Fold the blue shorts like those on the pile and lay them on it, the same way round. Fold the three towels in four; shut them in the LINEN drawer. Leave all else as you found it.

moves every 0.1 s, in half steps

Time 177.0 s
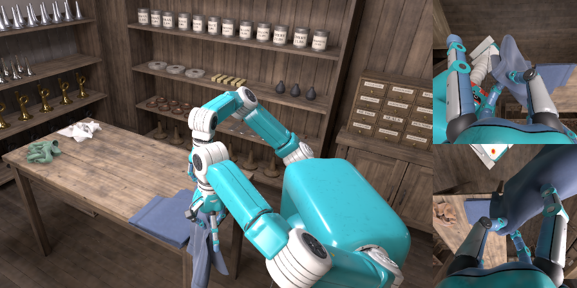C530 R494651460500600501402500479000t500497620i576500622m500511622r425500622e528611521 L499652410500600500402500479001t500511621i584500618m500496618r424500622e544620353

B527465441
B527463441
R501496501 B528461441
B527458443
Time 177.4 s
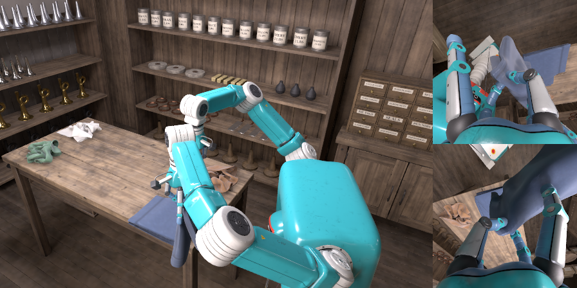C530 R487651484500600501400500503000t500497620i576500622m500511622r425500622e534611535 L480652434500600500400500503001t500511621i584500618m500496618r424500622e510620367

B526456444
L501496501 B525454447
B523451453
B520449459
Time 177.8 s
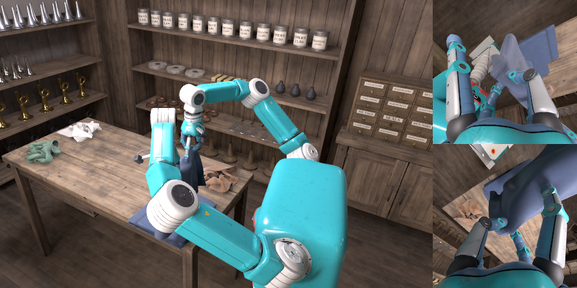C530 R485652507500600501403500525000t500497620i576500622m500511622r425500622e542611546 L467652460500600500403501524001t500511621i584500618m500496618r424500622e481620388

B518447465
B516445472
B513443478
B509441486
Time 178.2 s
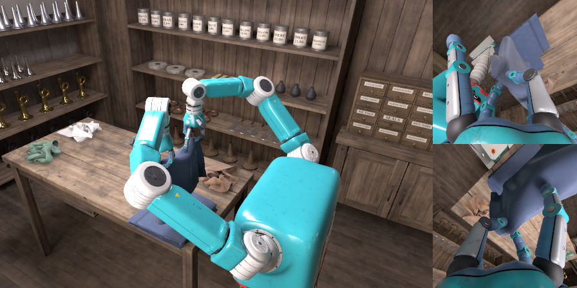C530 R485652522500600500408500539000t500497620i576500622m500511622r425500622e549611553 L460652478501600500408501538001t500511621i584500618m500496618r424500622e464620407

B506440495
B503438505
B500437514
R503496494 L503496494
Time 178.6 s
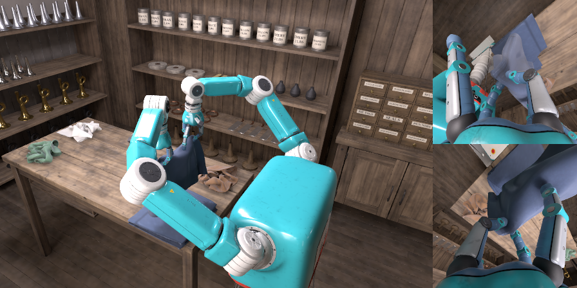C530 R482652522500600500407500537000t500497620i576500622m500511622r425500622e548611555 L458652477500600499407501536001t500511621i584500618m500496618r424500622e460620410

hold
hold
R504496510 L505496509
hold
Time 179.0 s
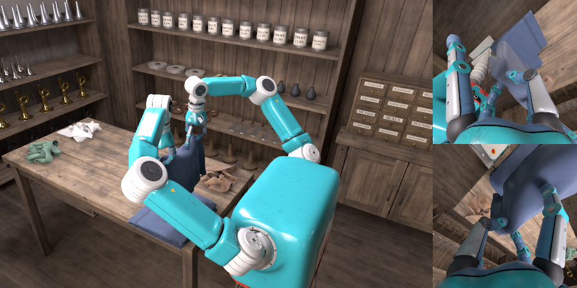C530 R487651526500600501409500542000t500497620i576500622m500511622r425500622e551611555 L461652483500600500409500542001t500511621i584500618m500496618r424500622e460620412

L497498497
R499498493
hold
hold
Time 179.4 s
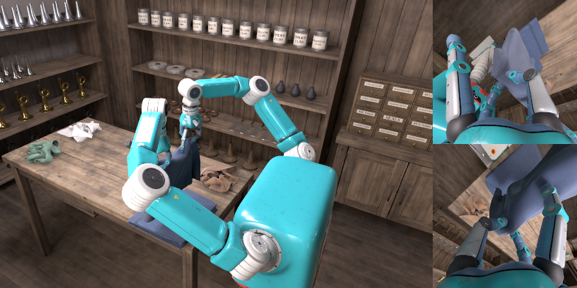C530 R483651520500600501407500536000t500497620i576500622m500511622r425500622e544611554 L459652475500600500406500535001t500511621i584500618m500496618r424500622e463620406

R504498504 L504496504 B500500500
R499500501 L499498501
R491498487501498499500 L493498484500498500500
R500496492 L500496492
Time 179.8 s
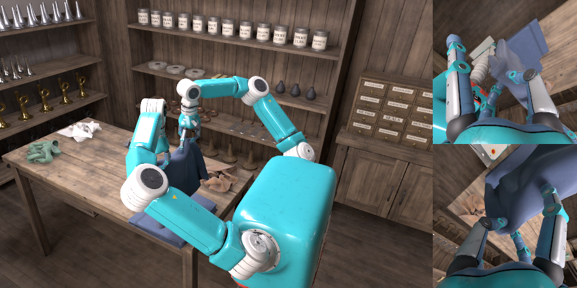C530 R481652519501600501406500535000t500497620i576500622m500511622r425500622e544611553 L458652474501600500406501534001t500511621i584500618m500496618r424500622e463620405

R510496505 L510492505
hold
hold
R501496499500502500500
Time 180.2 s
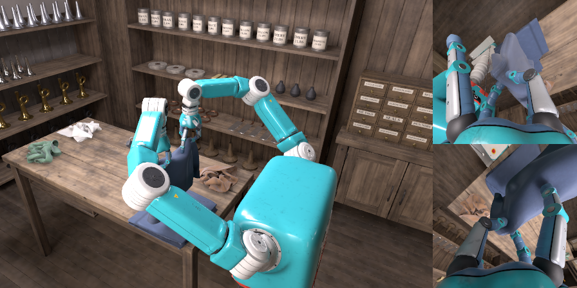C530 R481652520500600501406500535000t500497620i576500622m500511622r425500622e544611554 L458652475500600499406501534001t500511621i584500618m500496618r424500622e463620406

hold
hold
hold
hold
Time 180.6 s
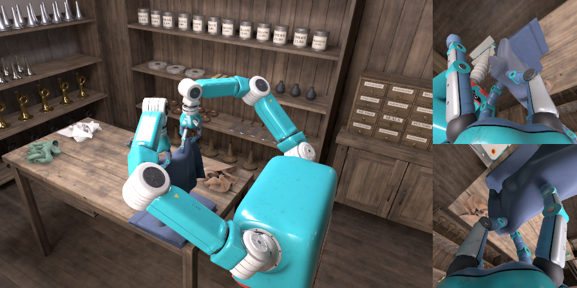C530 R482652520500600501406500535000t500497620i576500622m500511622r425500622e544611554 L459652475500600499406501534001t500511621i584500618m500496618r424500622e463620406

hold
hold
hold
hold
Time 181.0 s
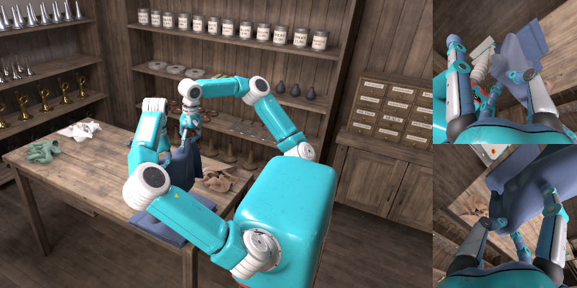C530 R482652520500600501406500535000t500497620i576500622m500511622r425500622e544611554 L459652475500600499406501534001t500511621i584500618m500496618r424500622e463620405

L503496500
R503496500
L503496500500502500500
hold
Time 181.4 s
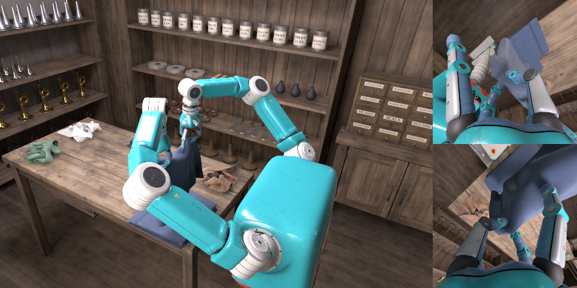C530 R482652520500600501406500535000t500497620i576500622m500511622r425500622e544611554 L459652475500600499406501535001t500511621i584500618m500496618r424500622e463620406

hold
R503496500 L503498500
hold
hold
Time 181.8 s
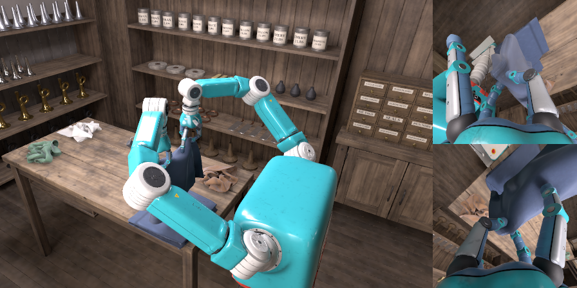C530 R482652520500600501406500535000t500497620i576500622m500511622r425500622e544611554 L459652475500600499406501535001t500511621i584500618m500496618r424500622e463620406

L501496499
hold
hold
hold
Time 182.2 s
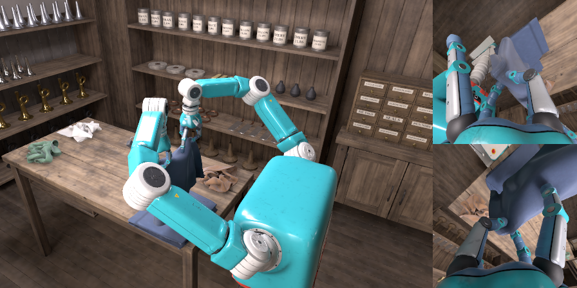C530 R482652520500600501406500535000t500497620i576500622m500511622r425500622e544611554 L459652475500600499406501535001t500511621i584500618m500496618r424500622e463620406

hold
hold
hold
hold
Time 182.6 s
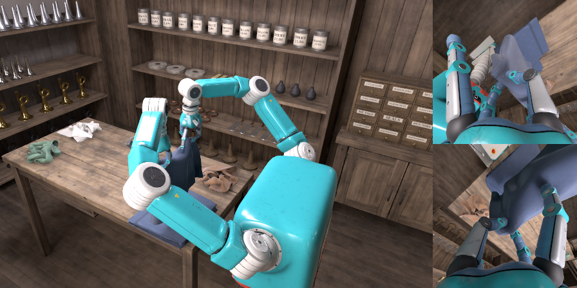C530 R482652520500600501406500535000t500497620i576500622m500511622r425500622e544611554 L459652475500600499406501535001t500511621i584500618m500496618r424500622e463620406

hold
hold
hold
hold
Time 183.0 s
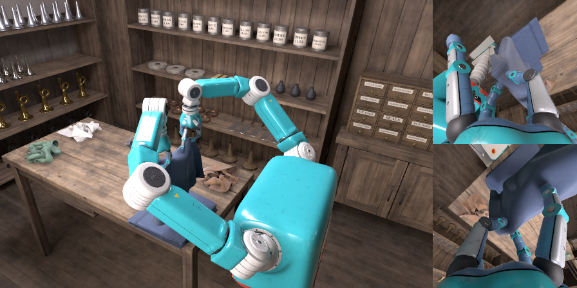C530 R482652520500600501406500535000t500497620i576500622m500511622r425500622e544611554 L459652475500600499406501535001t500511621i584500618m500496618r424500622e463620406

hold
hold
hold
hold
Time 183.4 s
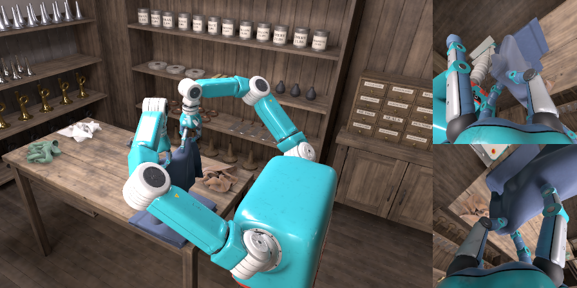C530 R482652520500600501406500535000t500497620i576500622m500511622r425500622e544611554 L459652475500600499406501535001t500511621i584500618m500496618r424500622e463620406

hold
hold
hold
hold
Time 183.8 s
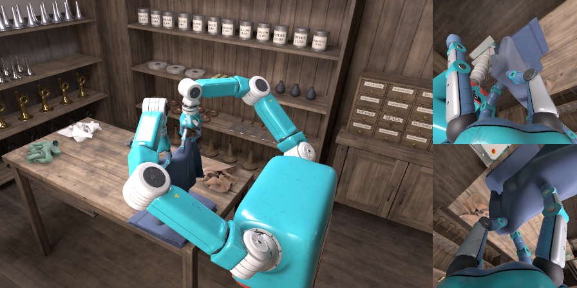C530 R482652520500600501406500535000t500497620i576500622m500511622r425500622e544611554 L459652475500600499406501535001t500511621i584500618m500496618r424500622e463620406

hold
hold
hold
hold
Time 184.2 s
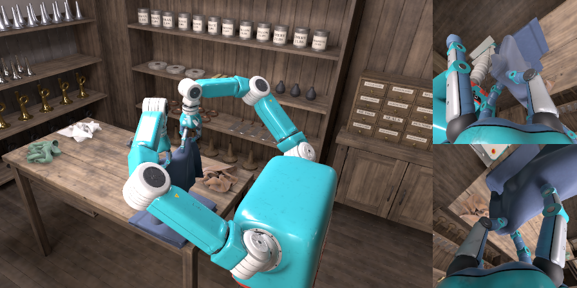C530 R482652520500600501406500535000t500497620i576500622m500511622r425500622e544611554 L459652475500600499406501535001t500511621i584500618m500496618r424500622e463620406

hold
R498498504500500503500 L498496504501500501500
R494498508501500504500 L493498510504500504500
R488500517503500506500 L487498515504502507500
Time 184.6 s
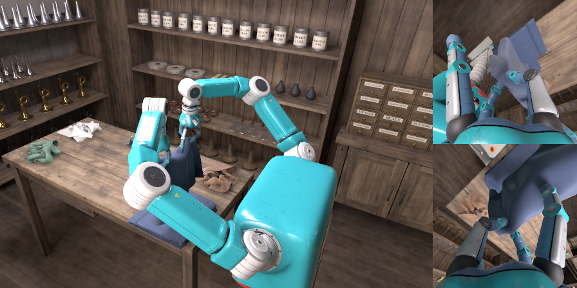C530 R481652521498600501406498535000t500497620i576500622m500511622r425500622e544611554 L457652477498600501406498535001t500511621i584500618m500496618r424500622e463620406

R481500521503502509500 L480500519503502509500
R478500526504502513500 L475500526502502511500
R475500529505502514500 L472502529504502513500
R474500530507502513500 L472500529507502513500
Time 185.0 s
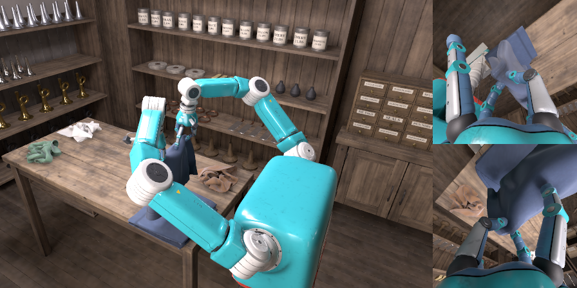C530 R475653527490599505407489536000t500497620i576500622m500511622r425500622e545612556 L451653482490599503407490536001t500511621i584500618m500496618r424500622e464620411

R474500530505502511500 L472502529507502513500
R472502532504500513500 L471502530505500514500
R472502532505500514500e503502506 L472502532505502514500
R474502530505502514500 L472500529505502514500
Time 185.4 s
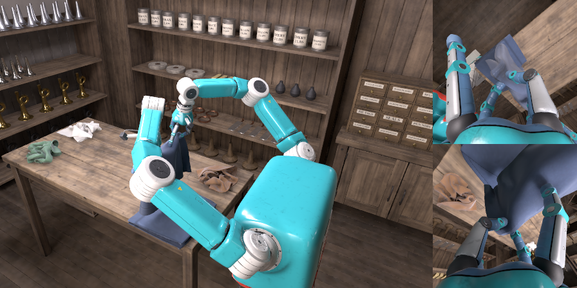C530 R468654534480598508409479536000t500497620i576500622m500511622r425500622e544614557 L445654490481598508409479537001t500511621i584500618m500496618r424500622e465621415

R474500527505502514500 L471500527504502513500
R474502530505502511500 L471502530504502513500
R472502532505502511500 L471504530507502513500
R471504527504502513500 L469504526507500513500
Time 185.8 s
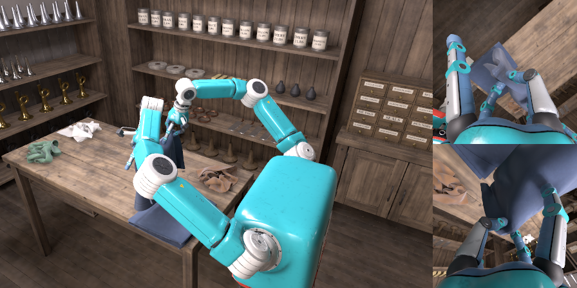C530 R461655541472595512412470537000t500497620i576500622m500511622r425500622e544615559 L437656496472595512412470536001t500511621i584500618m500496618r424500622e466623420

R471506525504500513500 L468504524505500511500
R471508525505500511500 L468506524504502513500
R470510523505500511500 L467510523504502513500
R468510519505500511500e492506497 L465512519505500511500
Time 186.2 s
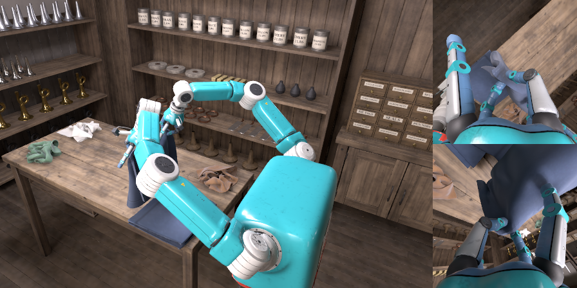C530 R454658546464592515415461536000t500497620i576500622m500511622r425500622e542618560 L430658502464592515415461536001t500511621i584500618m500496618r424500622e466625425

R467510517505500511500 L467512517504500510500
R468510519504500510500 L467510517504500510500
R468512519504500510500 L467512517505500511500
R471510516504500510500 L468512516504500510500
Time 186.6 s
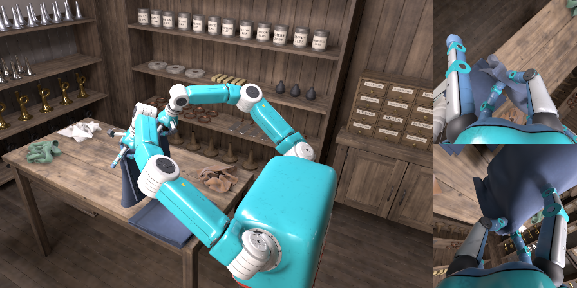C530 R446661550457589517418454534000t500497620i576500622m500511622r425500622e539621559 L422662506458589518418454535001t500511621i584500618m500496618r424500622e466629428

R477508513504500507500 L474508513503500509500
R483506511503500506500 L481504509503500506500
R488502508 L487502507503500506500
R494498503
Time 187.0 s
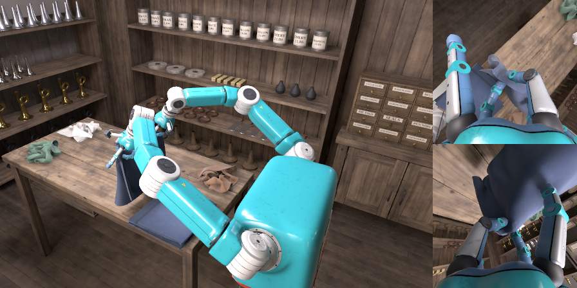C530 R442663553455587519420451534000t500497620i576500622m500511622r425500622e537623559 L417663508454587519420450534001t500511621i584500618m500497618r424500622e467631431

R500496500501500501500
hold
hold
hold
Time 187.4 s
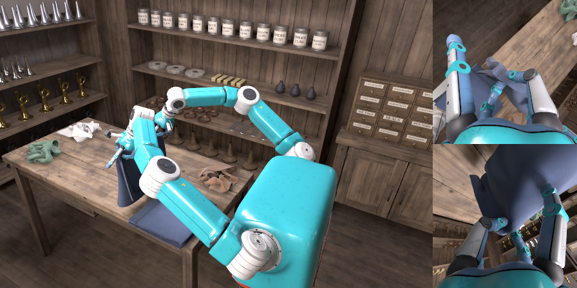C530 R442663553454587519420450533000t500497620i576500622m500511622r425500622e537623559 L418663508454587519420450534001t500511621i584500618m500497618r424500622e467631431

hold
hold
hold
hold
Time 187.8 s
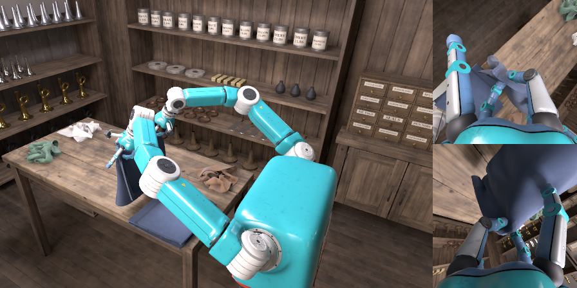C530 R442663553454587519420450533000t500497620i576500622m500511622r425500622e537623559 L418663508454587519420450534001t500511621i584500618m500497618r424500622e467631431

hold
hold
hold
hold
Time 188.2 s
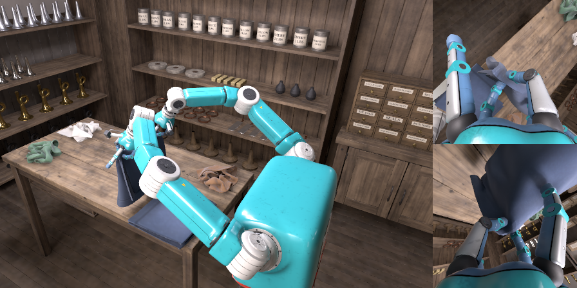C530 R442663553454587519420450533000t500497620i576500622m500511622r425500622e537623559 L418663508454587519420450534001t500511621i584500618m500497618r424500622e467631431

hold
R507502496 L504502496
R511508495 L510508493
R514514492 L513514491
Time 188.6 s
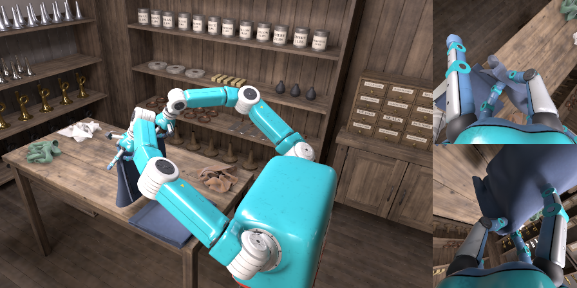C530 R443664552454587519420450533000t500497620i576500622m500511622r425500622e537623559 L419665508454587519420450534001t500511621i584500618m500497618r424500622e466631430

R520518489 L519518488
R523524487 L522526485
R526528484e517494512 L523528484
R526530484501502501500 L526530484
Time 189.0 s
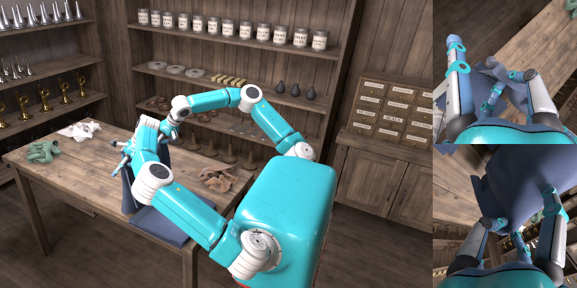C530 R447671549454587519420450533000t500497620i576500622m500511622r425500622e540623562 L423671505454587519420450534001t500511621i584500618m500497618r424500622e463631424

R527530482 L526530484
R527530485 L526530484
R529528484 L529530484
R529528484 L530528483
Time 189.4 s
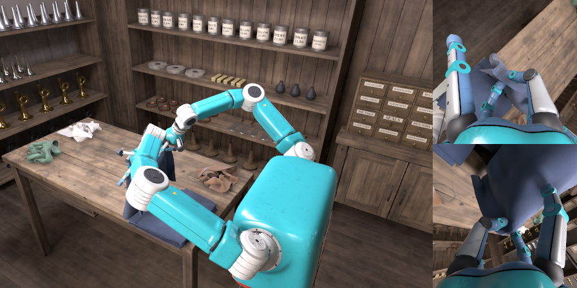C530 R453678546454586520421450534000t500497620i576500622m500511622r425500622e543622564 L429679502454587519420450534001t500511621i584500618m500497618r424500622e460632419

R530526483 L530526483
R530528483499500501500 L529526484
R530528483e511496506 L529528484
R530528483 L530528483
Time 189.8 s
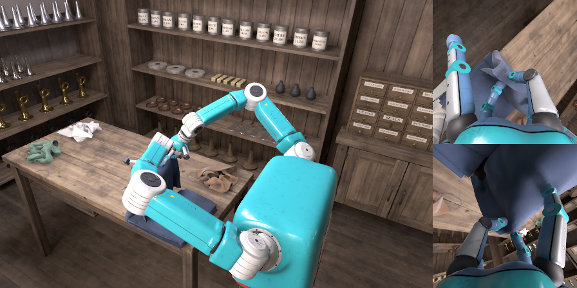C530 R459685542453586520421449534000t500497620i576500622m500511622r425500622e545622566 L434685498454587519420450534001t500511621i584500618m500497618r424500622e459633416

R530524483 L530526483
R530526483 L532526484e499496490
R530526485 L530526485
R530526485 L530526485501500501500
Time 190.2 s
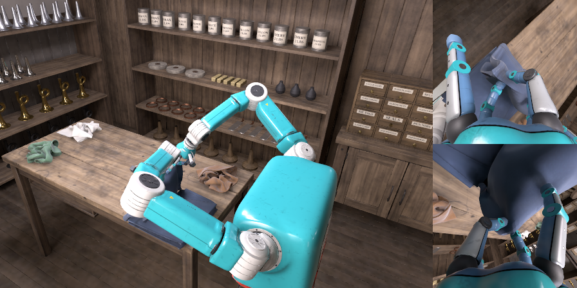C530 R465691539453586520421449534000t500497620i576500622m500511622r425500622e547622567 L441692495453586519420450534001t500511621i584500618m500497618r424500622e458632414

R530526483 L530528483
R530528483 L530528483
R530528483 L530526483
R530528483 L530526485
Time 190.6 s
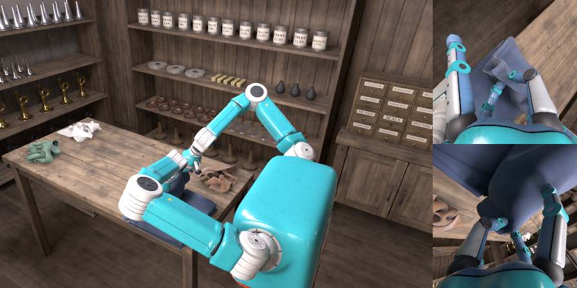C530 R471698536453586520421449534000t500497620i576500622m500511622r425500622e547623568 L447698491453586520421449533001t500511621i584500618m500497618r424500622e457634412

R530526483e499500499 L529526484
R530528483 L530528483
R529526484501498501500 L530528483
R529528484 L530526485
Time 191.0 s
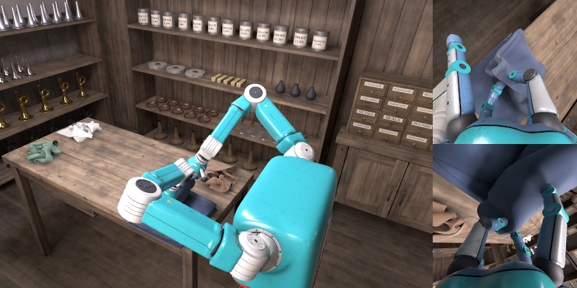C530 R477705532452586520421448533000t500497620i576500622m500511622r425500622e546624568 L453705488453586519420449533001t500511621i584500618m500497618r424500622e456636412

R532528484 L530526485
R530526483 L530528483
R530528483 L530528483
R530528483 L530528485
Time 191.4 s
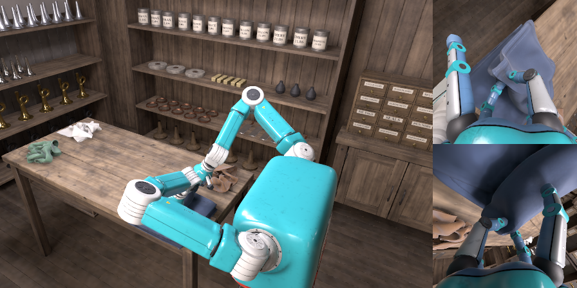C530 R483711529453586520421448533000t500497620i576500622m500511622r425500622e544627569 L459712485453586519421449533001t500511621i584500618m500497618r424500622e455638413

R529528484 L530528485e500508511
R529528484 L530528483501500501500
R530526483e485514495 L532526484
R533526483e485512492 L533526483
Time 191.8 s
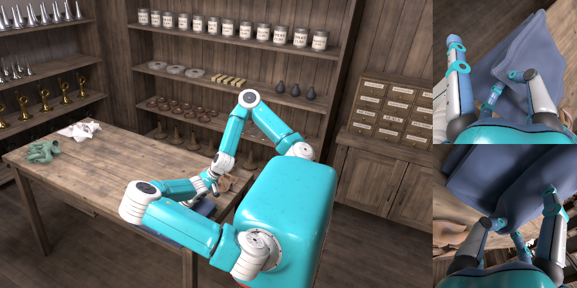C530 R489718525452586520421448533000t500497620i576500622m500511622r425500622e541630568 L466718481453586520421449533001t500511621i584500618m500496618r424500622e455641415

R533524483500500503500 L530524483
R535524481 L533524483
R533522480 L535522481
R532522481 L535520481500500503500
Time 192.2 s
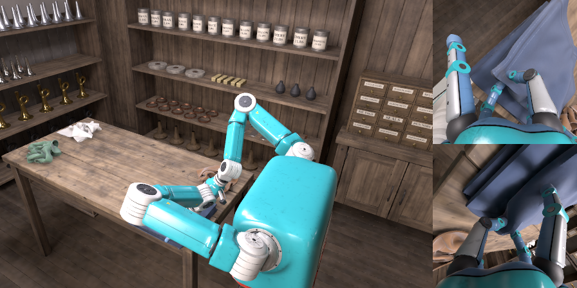C530 R496724522451585520422447533000t500497620i576500622m500511622r425500622e537634567 L472724478452586520421448533001t500511621i584500618m500496618r424500622e455644418

R532522481 L533522483
R532520484 L530520483e504512519
R527516485501500501500 L527516485
R522512488 L522512488
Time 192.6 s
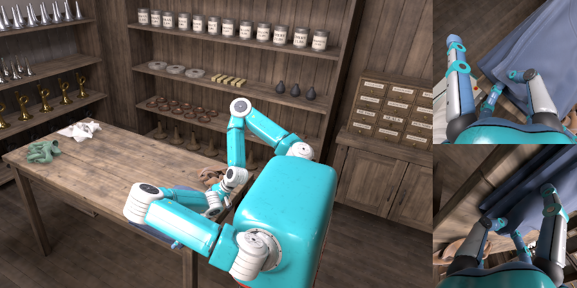C530 R502728519451584521422446533001t500497620i576500622m500511622r425500622e533639566 L478728474451585520422447533001t500511621i584500618m500496618r424500622e456647422

R516508491 L516508491500500500500
L509504495
hold
R504500499
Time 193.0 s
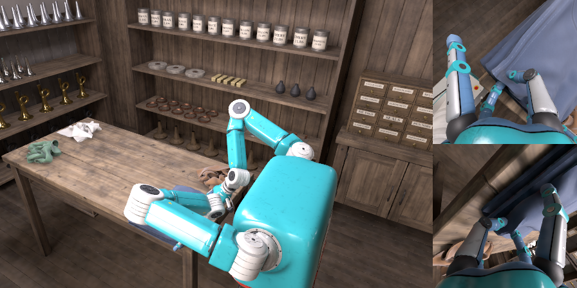C530 R503729518450584521422446533001t500497621i576500622m500511622r425500622e532641565 L479729474451585520422447533001t500511621i584500618m500496618r424500622e456649423

hold
hold
R510496496499500496500e501492499 L506494497499500499500
R514494495497500494500e503488497 L509492495497500497500
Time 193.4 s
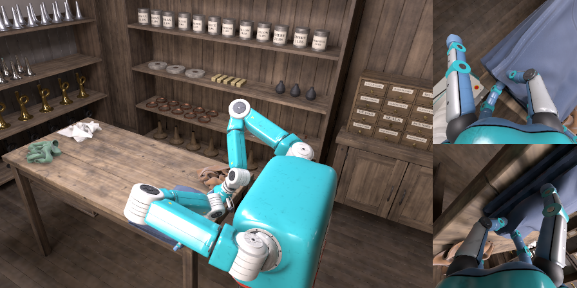C530 R504728518451585521422447533001t500497620i576500622m500511622r425500622e532640565 L480729473452585520421448533001t500511621i584500618m500496618r424500622e456649423

R516492493497500494500 L510490493497500497500
R514490495497500494500 L509488495499500496500
hold
R504494499
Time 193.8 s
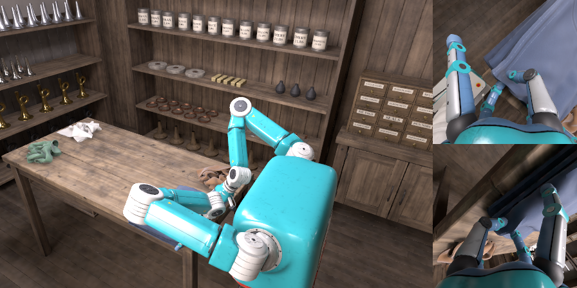C530 R506728517454587519420450534001t500497620i576500622m500511622r425500622e533638565 L481728473454587519420450534001t500511621i584500618m500496618r424500622e456647422

hold
hold
hold
Rr499500500 Lm500523481
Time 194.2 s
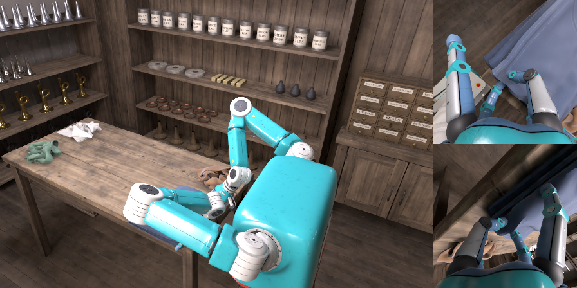C530 R506727517454587519420450534000t500497620i576500622m500511622r425500622e533638565 L481728473454587519420450534001t500511621i584500618m500496618r424500622e456647422

R501496499499500499500t500510491i505500498m500478483r494500497 L501496499t500488491i503500498m500514489r495500498
Rt500491500i514500492m500498496r486500492 Lt500504499i507500495m500493501r488500493
R501494499t500480502i516500490m500515501r485500491 L501494499t500515502i511500491m500478505r482500488
R501494499t500476503i514500491m500519502r487500492 L503494500499500499500t500517503m500474506
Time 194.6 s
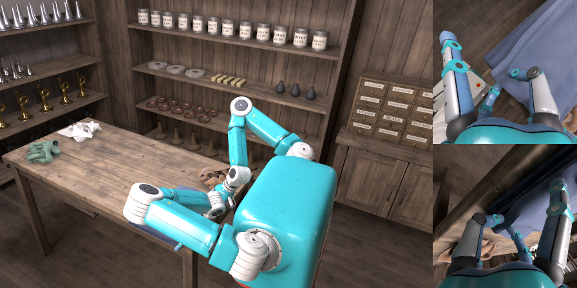C530 R506727517455587519420451534017t500485622i588500615m500515621r412500615e533638565 L481727472454587519420450534020t500519621i591500613m500486620r412500614e456647422

R501492499500498497500t500480502i511500492m500519503r491500493 L503494500t500515503m500477505r489500492
Rt500491501i506500495m500509502 L501494499t500506501i506500495m500490502r495500496
R500494500t500498500 L501494499499500499500t500501500i506500495r497500498
R500494500t500501500r497500497 Li503500497m500501500
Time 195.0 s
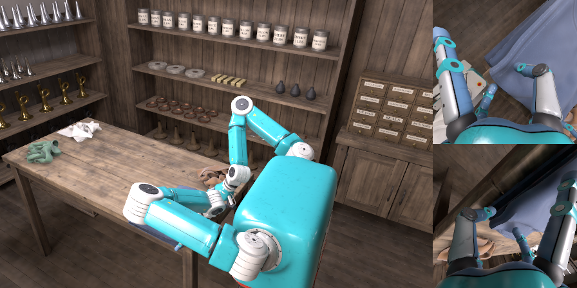C530 R506726517456588519419452534044t500471623i595500609m500529624r408500612e534637565 L481727472455588518419452534044t500529623i595500609m500471624r404500608e456647421

R501492499499500499500m500499500 L501494499t500499500i502500498
Rt500501500r498500498 L503494497501500499500
R501494499r498500498
Rr498500498 L501496499499500499500
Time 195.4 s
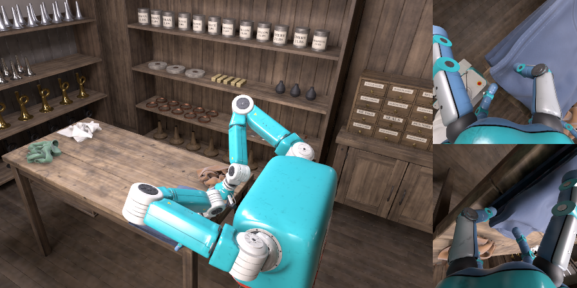C530 R506725516456588518419453534042t500472623i596500608m500528624r409500613e535636565 L482726472456588519419452534043t500528623i596500608m500472624r403500608e455646421

R500496500
R500496500 L501496501
hold
hold
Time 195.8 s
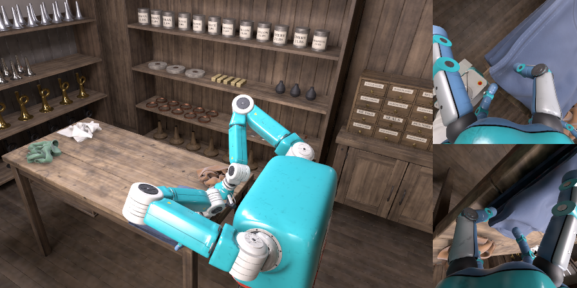C530 R506725517456588518419453534042t500472623i596500608m500528624r410500614e535635565 L482726472456588518419453534043t500528623i596500608m500472624r403500608e456646421

hold
R503490500500500497500 L502488496500500497500
R506480500497500494500 L502476496499500496500
R508470503496502493500 L503464494497500491500
